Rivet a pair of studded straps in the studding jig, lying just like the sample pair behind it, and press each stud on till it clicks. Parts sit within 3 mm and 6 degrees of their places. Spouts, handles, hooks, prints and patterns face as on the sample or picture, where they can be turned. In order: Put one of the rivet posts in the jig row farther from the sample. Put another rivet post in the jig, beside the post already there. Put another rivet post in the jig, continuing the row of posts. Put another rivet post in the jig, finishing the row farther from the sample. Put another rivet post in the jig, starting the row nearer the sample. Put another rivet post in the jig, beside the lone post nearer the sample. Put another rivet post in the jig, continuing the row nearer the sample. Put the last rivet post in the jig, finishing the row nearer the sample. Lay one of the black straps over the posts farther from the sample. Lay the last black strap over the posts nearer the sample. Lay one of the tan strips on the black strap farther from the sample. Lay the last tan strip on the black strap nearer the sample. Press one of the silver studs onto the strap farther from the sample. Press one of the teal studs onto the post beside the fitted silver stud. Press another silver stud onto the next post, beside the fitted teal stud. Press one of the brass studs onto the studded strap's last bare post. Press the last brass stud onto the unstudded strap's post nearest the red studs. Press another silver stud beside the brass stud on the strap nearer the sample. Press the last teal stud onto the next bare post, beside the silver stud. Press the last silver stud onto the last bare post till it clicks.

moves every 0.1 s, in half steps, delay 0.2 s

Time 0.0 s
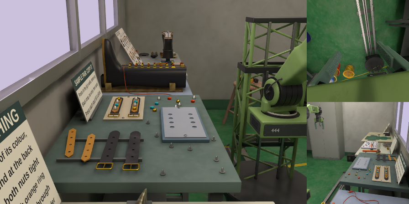C518 R704528381500600500400500497104e679474493

hold
B499500497
B496500488
B493500475
B489500462
B485500450
B482499441
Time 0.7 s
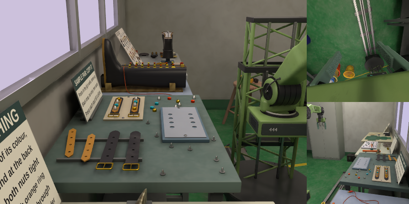C518 R684528381500600500400500506104e670474494

B480498434
B478497428
B476496423
B476494421
B477492423
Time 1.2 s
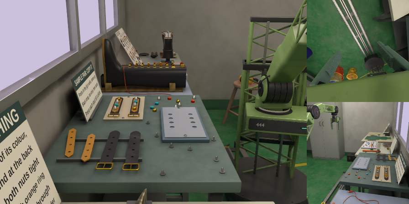C518 R619528393500600500405500531104e637474505

B479492426
B481492430
B483491437
B486492446
B489493456
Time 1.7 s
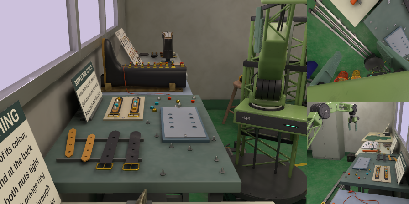C518 R557528421500600500416500555104e602474526

B492494468
B495496480
hold
hold
hold
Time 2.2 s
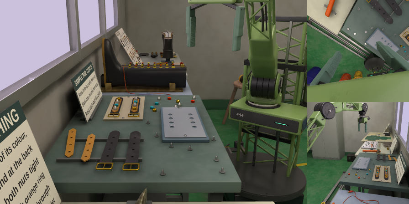C518 R538528434500600500421500562104e590474536

hold
R500502500500500500460
R500510502500500500460
R497524503500500500460
R492546508500500500460
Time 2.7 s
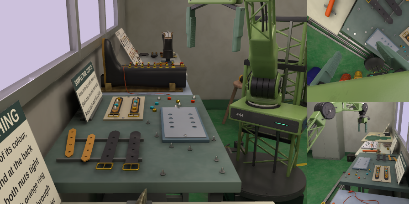C518 R538528433500600500421500561096e590474536

R489568512500500500460
R486588513500500500460
R484598515500500500460
R484604517
R484602517
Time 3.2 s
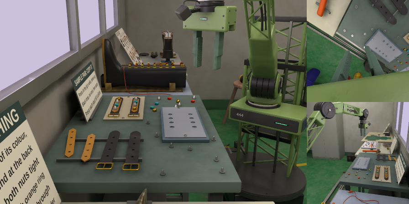C518 R535551437500600500421500561018e589473538

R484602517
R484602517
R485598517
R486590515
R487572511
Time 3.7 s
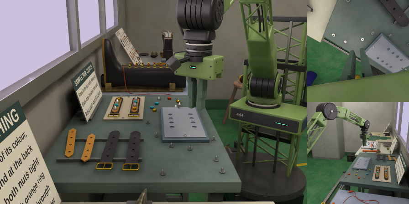C518 R530578441500600500421500561014e584476537

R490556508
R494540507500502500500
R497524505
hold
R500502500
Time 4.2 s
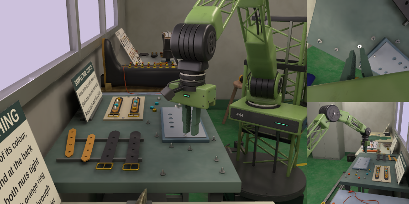C518 R529589443500600500422500562014e581480535

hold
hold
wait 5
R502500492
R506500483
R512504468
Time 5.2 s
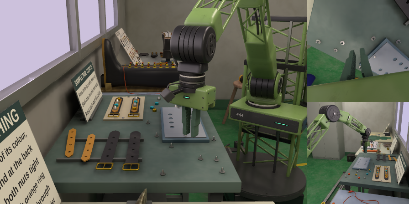C518 R529589442500600500422500562014e581480534

R517504457
R517508455
R516510461
R509508473
R506506483
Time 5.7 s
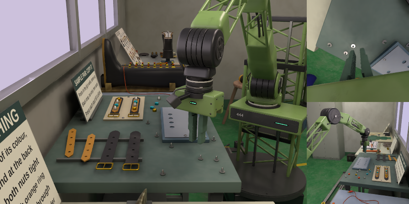C518 R533591432500600500422500562014e583485528

hold
hold
hold
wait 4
R500510500
R500520500
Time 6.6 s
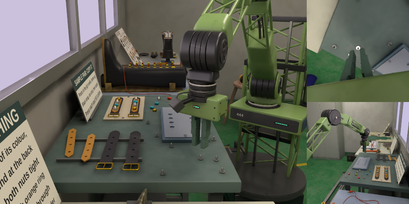C518 R533592430500600500422500562014e583487526

R500532500
R500536500
R500530498
R500520498
R502510500
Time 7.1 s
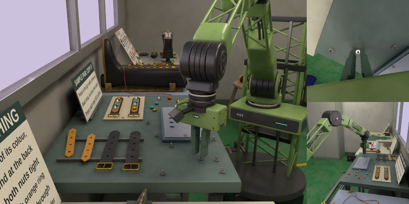C518 R533599430500600500422500562014e582489524

R500506500
R500502500
R500502500500500500486
hold
hold
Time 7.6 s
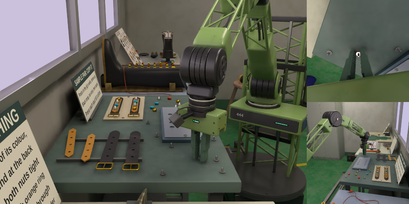C518 R534601430500600500422500562011e582490524

hold
hold
hold
hold
hold
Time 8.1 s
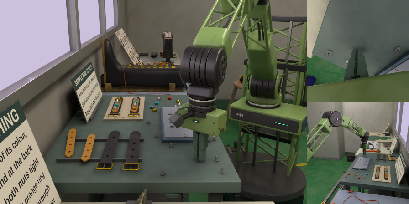C518 R534601430500600500422500562003e582490524

R500488500
R500474502
R500456506
R500448516
R501454539
R500472566
R499488588
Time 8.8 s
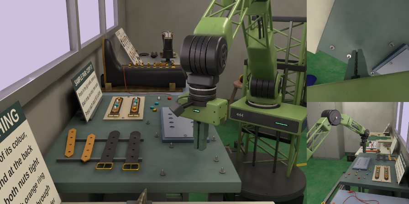C518 R534591433500600500422500562003e584483529

R500496601
R501500605
R502500608
R500500609
R500500607
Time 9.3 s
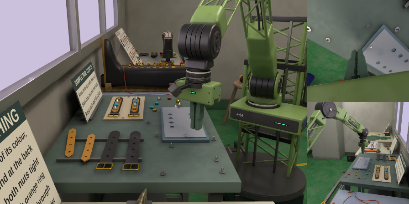C518 R533589461500600500422500562003e585468547

R500500607
R501500605
R500500601
R500500593
R501500579
